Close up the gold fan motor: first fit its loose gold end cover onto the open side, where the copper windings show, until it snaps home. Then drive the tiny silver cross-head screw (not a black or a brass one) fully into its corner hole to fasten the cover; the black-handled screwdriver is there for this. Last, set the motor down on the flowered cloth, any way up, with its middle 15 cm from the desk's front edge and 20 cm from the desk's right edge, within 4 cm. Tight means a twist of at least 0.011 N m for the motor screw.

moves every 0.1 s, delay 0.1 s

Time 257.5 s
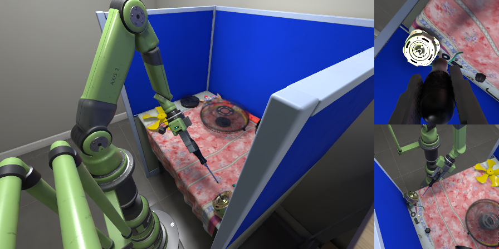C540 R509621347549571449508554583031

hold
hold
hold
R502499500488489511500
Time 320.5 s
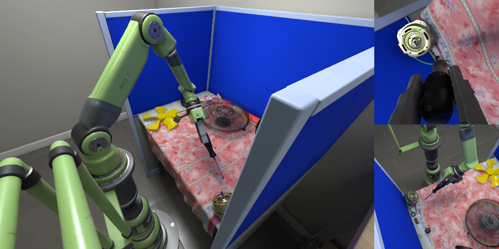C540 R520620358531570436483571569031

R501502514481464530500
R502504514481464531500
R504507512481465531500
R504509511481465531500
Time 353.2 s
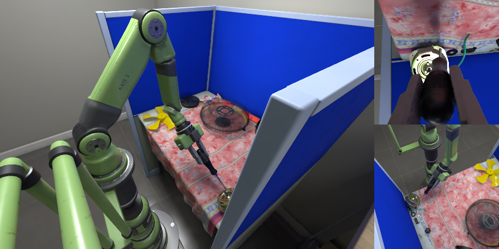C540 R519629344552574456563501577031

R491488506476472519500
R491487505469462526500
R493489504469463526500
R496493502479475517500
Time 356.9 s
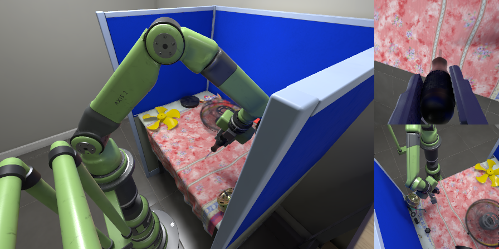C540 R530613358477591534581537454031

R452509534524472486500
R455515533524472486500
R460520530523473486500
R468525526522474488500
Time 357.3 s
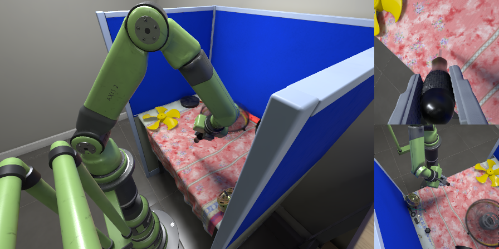C540 R510618372477580556597526503031

R475527521520476488500
R483528515519478489500
R490526509516482490500
R496521504510489494500
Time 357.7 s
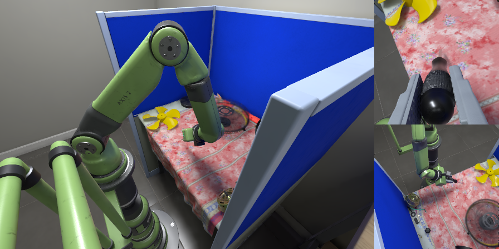C540 R501627379470569566594508534031

R499516500
R503515493
R506518487
R507522485
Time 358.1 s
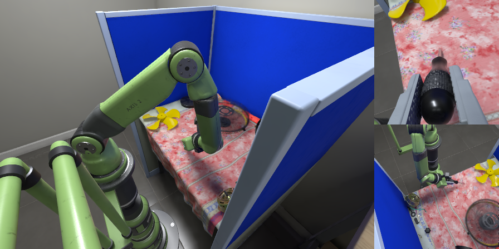C540 R501634379466564569590500544031

R507523485
R506524487
R506524488
R505526490
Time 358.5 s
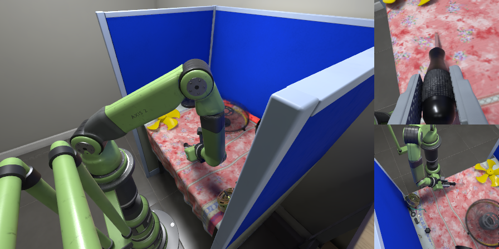C540 R503643373466564569590500544031

R505526491
R504525493
R503523495
R502520496
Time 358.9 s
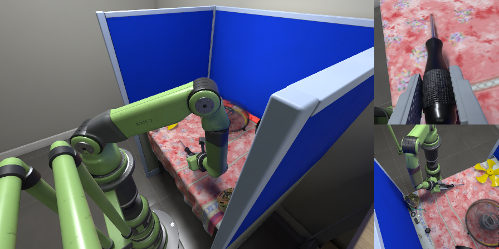C540 R505653370466564569590500544031

R501516497
R501511498
R501507499
hold
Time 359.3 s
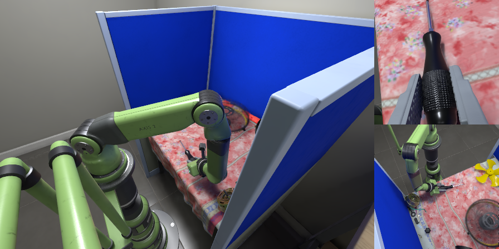C540 R506659369466564569590500544031

R500502500
hold
hold
R500501500499500500521
hold
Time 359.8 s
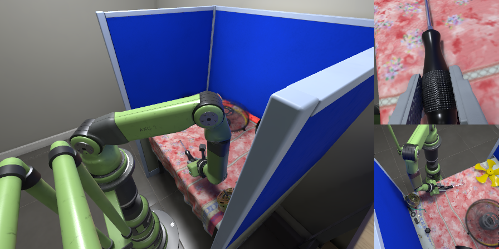C540 R506660369466564569590500544031

hold
hold
hold
hold
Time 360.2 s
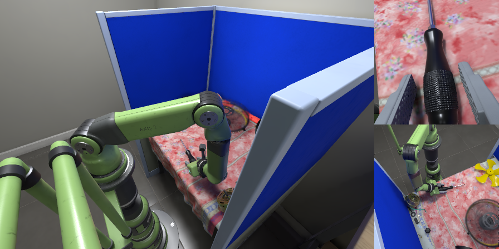C540 R506660369466565569590500544052

hold
hold
R501480497500498500505
R502462494500494499511
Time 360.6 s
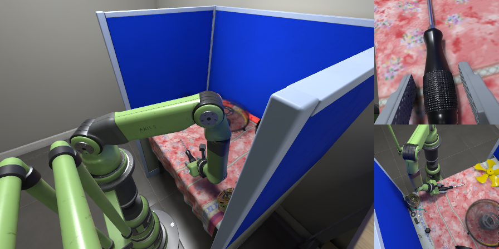C540 R506660369466565569590500544052

R502460488498482498500
R499472484495468497516
R500480478491460496500
R503482474488458496506
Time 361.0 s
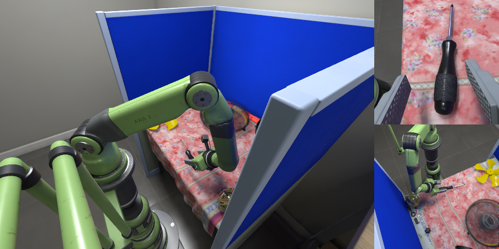C540 R506646364451569553573500568068

R506482470488458495500
R509480467489458494505
R511481465493458493500
R514483465495458493506
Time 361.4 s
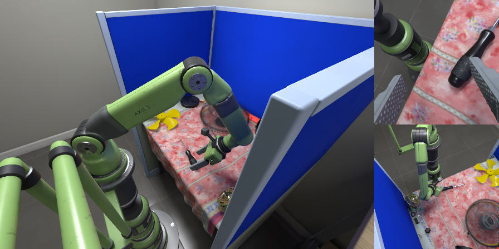C540 R509639352438578510526509596079

R514489466495457495500
R514493468493457496506
R513497471491457498500
R513498474490457500505
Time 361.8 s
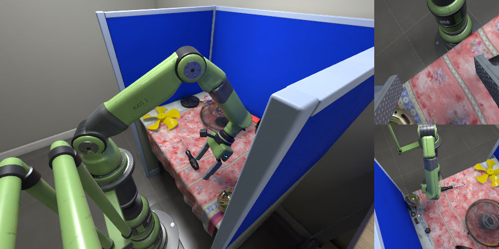C540 R514635339450581470470516594091

R513499477488458502500
R513499479487459503506
R513499481487459504500
R513499484487460505500
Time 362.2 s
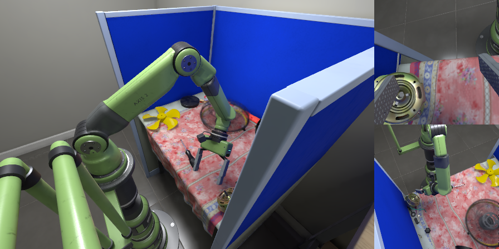C540 R520634330475573436424527560102

R513499486487459507500
R513499487488459508500
R514500489490459510500
R514501491491459511500
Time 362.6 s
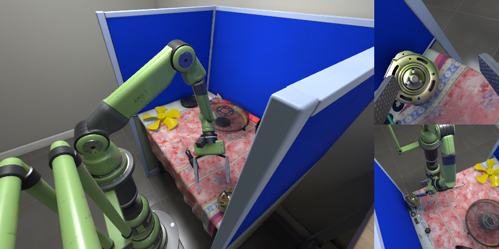C540 R525634325510560420403524506102

R514503493494460512500
R514505494496459513500
R515507495501460514500
R514511497504463513500
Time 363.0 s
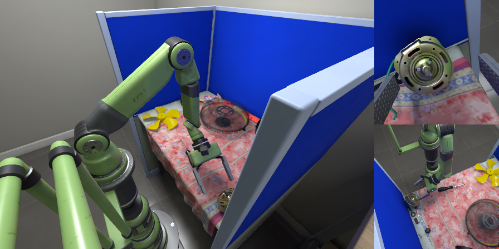C540 R530635322542558431413506452102

R517518492505472510500
R519524488504482507500
R515518490502491503500
hold
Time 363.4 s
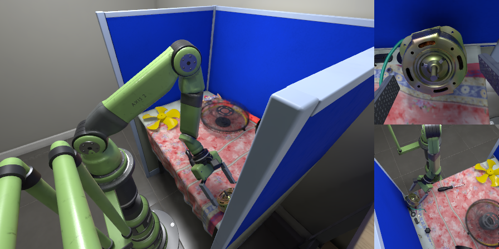C540 R537643318554568451434500425102

R501501500
hold
hold
R505505496500501500500
R510511493500502501500
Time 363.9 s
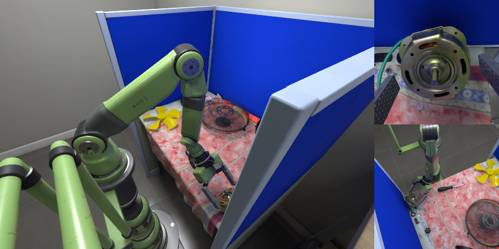C540 R537643318555568452435500424102

R512514491500502501500
R510512492
R509510493500501500500
R508509493
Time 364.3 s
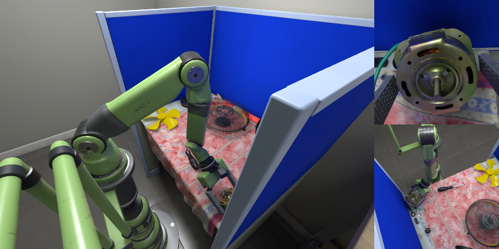C540 R541648315554569451433499426102

R505506496
hold
hold
R500500500500500500460
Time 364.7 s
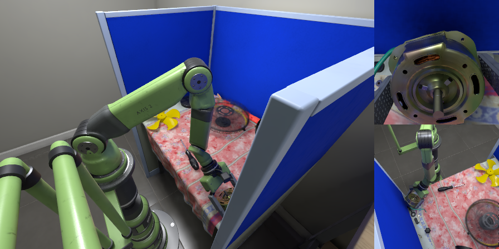C540 R544650313553569451433499426102

R500500500500500500460
R500500500500500500460
R500500500500500500490
R500500500500500500490
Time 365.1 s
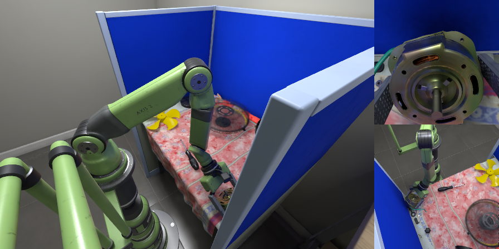C540 R544650313553569451433499426100

R500500500500500500490
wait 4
R498495504
R495490508
R494485516
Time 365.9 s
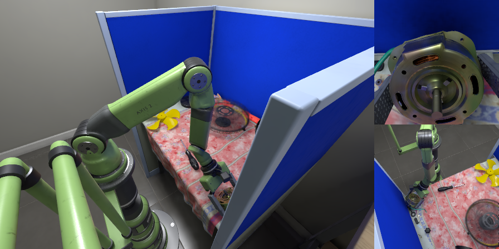C540 R543650314553569451433499426100

R494483523
R493481532500501499500
R493482536
R494487541499502499500
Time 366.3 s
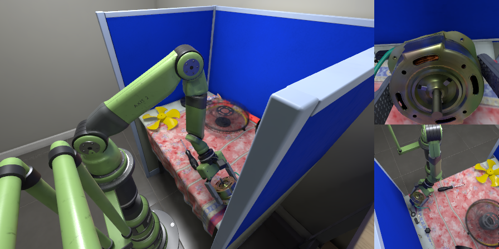C540 R540644323552569451432499427100

R496494544499502499500
R496498546
R497501546500501499500
R497504539500501500500
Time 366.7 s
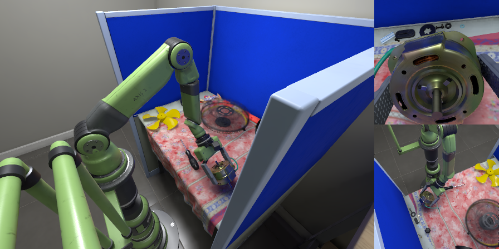C540 R538642340551569449430499428100

R498508532500501500500
R498512520
R498515513
R498513506
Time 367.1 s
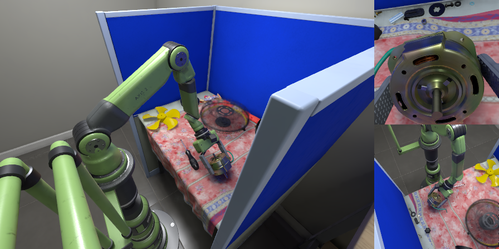C540 R537647352550569448429499429100

R499508503
R500503500
hold
hold
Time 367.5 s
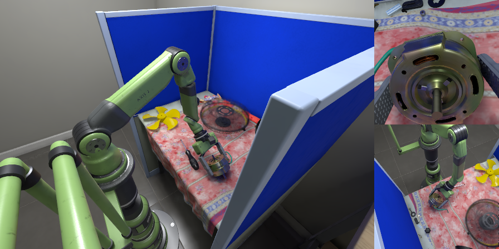C540 R537650353551569448429499429100

hold
R500500500500500500510
hold
R498497502
R493491507
R488484513
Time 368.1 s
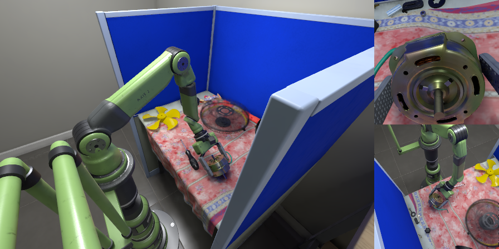C540 R537650353551569448429499429104

R483478518
R479471521
R477464523
R477459523
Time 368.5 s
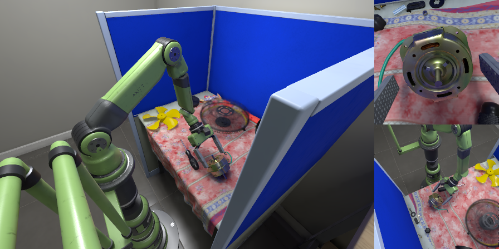C540 R531642359551569448429499429104

R480460521
R485469515
R493484507
hold
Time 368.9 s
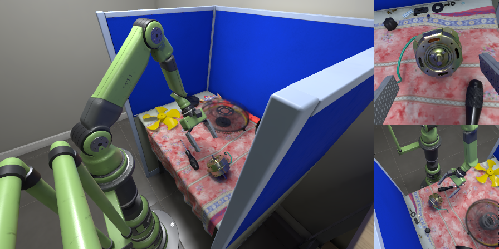C540 R523627367551569449429499429104

hold
R500500500
hold
hold
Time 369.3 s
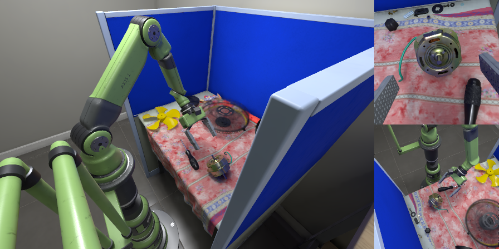C540 R522626368551569448429499429104

hold
hold
hold
hold
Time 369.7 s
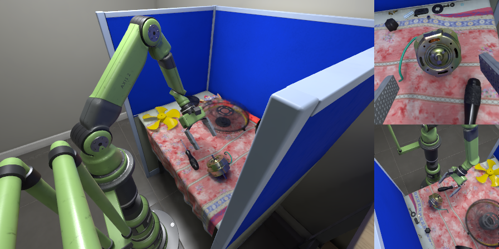C540 R522626368551569448429499429104

done
